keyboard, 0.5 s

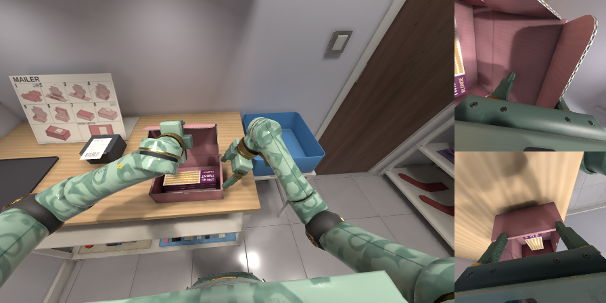R -8 461 311, -52 85 -3, 7 0 -100, 100. L -145 339 372, -6 50 87, -3 -87 49, 61. Base. Head -5 49. Camera 544, 0 75 66, 100 0 0

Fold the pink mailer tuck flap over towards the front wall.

L> d2 f10 s36 k20 l1 z35
